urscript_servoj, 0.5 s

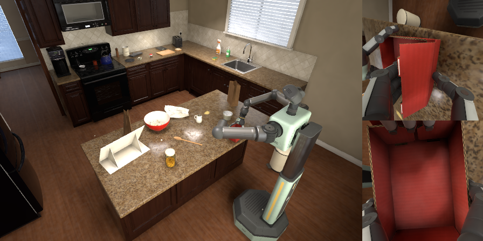R joints 85 32 -102 98 -59 4 150, 507 -52 943, -4 33 -94, 99 10 -1, 126, tips 0 -95 132, 23 85 139, 0 89 136, -23 99 131. L joints 90 51 -112 113 -34 6 67, 488 78 978, 7 -61 -79, -9 78 -62, 39, tips 0 28 145, 23 -28 147, 0 -28 147, -23 -28 147. Torso joints 826. Base. Camera -435 1450 2303, 63 -51 -59, -63 -78 0
servoj([1.4854, 0.5563, -1.7790, 1.7130, -1.0375, 0.0688, 2.6175]) # right
rq_move(0) # right
set_thumb([0.000, -0.095, 0.132]) # right
set_index([0.023, 0.085, 0.139]) # right
set_middle([0.000, 0.089, 0.136]) # right
set_ring([-0.023, 0.099, 0.131]) # right
servoj([1.5687, 0.8817, -1.9604, 1.9720, -0.5968, 0.1126, 1.1633]) # left
rq_move(177) # left
set_thumb([0.000, 0.028, 0.145]) # left
set_index([0.023, -0.028, 0.147]) # left
set_middle([0.000, -0.028, 0.147]) # left
set_ring([-0.023, -0.028, 0.147]) # left
set_torso([0.826])
set_base([0.000, 0.000, 0.0000])

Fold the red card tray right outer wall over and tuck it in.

servoj([1.4696, 0.5635, -1.7825, 1.7159, -1.0192, 0.0519, 2.6153]) # right
set_thumb([0.000, -0.089, 0.136]) # right
set_index([0.023, 0.084, 0.140]) # right
set_middle([0.000, 0.088, 0.137]) # right
set_ring([-0.023, 0.094, 0.134]) # right
servoj([1.5645, 0.8583, -1.9504, 1.9649, -0.5976, 0.1054, 1.1791]) # left
rq_move(179) # left
set_thumb([0.000, 0.027, 0.145]) # left
set_base([0.000, 0.000, 0.0002])
